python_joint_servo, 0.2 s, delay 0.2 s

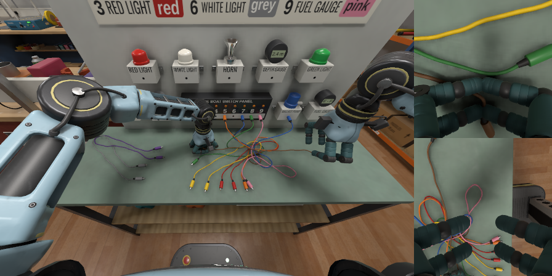R joints 115 80 -96 122 -77 103 48, 374 -321 174, -1 0 -100, -100 8 1, 26, tips 19 -21 109, 19 21 109, -19 21 109, -19 -21 109. L joints 105 5 -126 75 -64 62 169, 508 13 -4, 0 0 -100, -35 94 0, 0, tips 19 4 109, 19 -7 109, -19 -7 109, -19 6 109. Torso joints 645. Base. Head 0 48. Camera 132 -2 503, 67 0 -75, 0 -100 0
right.servo_j([2.002, 1.399, -1.681, 2.134, -1.337, 1.799, 0.843])
right.gripper.move(0.026)
right.move_thumb(0.019, -0.021, 0.109)
right.move_index(0.019, 0.021, 0.109)
right.move_middle(-0.019, 0.021, 0.109)
right.move_ring(-0.019, -0.021, 0.109)
left.servo_j([1.831, 0.082, -2.199, 1.303, -1.114, 1.086, 2.947])
left.gripper.move(0.000)
left.move_thumb(0.019, 0.004, 0.109)
left.move_index(0.019, -0.007, 0.109)
left.move_middle(-0.019, -0.007, 0.109)
left.move_ring(-0.019, 0.006, 0.109)
torso.move(0.645)
base.move(0.000, 0.000, 0.000)
head.move(-0.001, 0.838)

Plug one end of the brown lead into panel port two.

right.gripper.move(0.025)
right.move_middle(-0.019, 0.020, 0.110)
right.move_ring(-0.019, -0.020, 0.110)
left.gripper.move(0.019)
left.move_thumb(0.019, 0.017, 0.109)
left.move_index(0.019, -0.018, 0.109)
left.move_middle(-0.019, -0.018, 0.109)
left.move_ring(-0.019, 0.018, 0.109)
head.move(-0.003, 0.837)
